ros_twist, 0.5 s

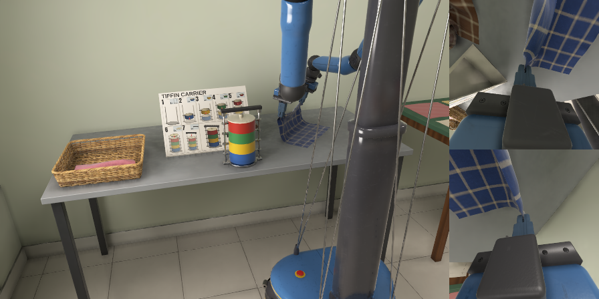R 654 -65 130, 28 15 -95, 67 67 31, 2. L 472 118 131, 10 11 -99, -69 -70 -15, 2. Base. Camera -1115 692 715, 90 -16 -42, -19 -98 -4

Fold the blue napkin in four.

right_twist: {linear: {x: -0.103, y: -0.078, z: -0.084}, angular: {x: -0.10, y: 0.21, z: 0.03}}
right_gripper: {position: 0.002}
left_twist: {linear: {x: -0.105, y: -0.061, z: -0.085}, angular: {x: -0.21, y: 0.22, z: 0.00}}
left_gripper: {position: 0.005}
cmd_vel: {linear: {x: 0.000, y: 0.000}, angular: {z: 0.000}}
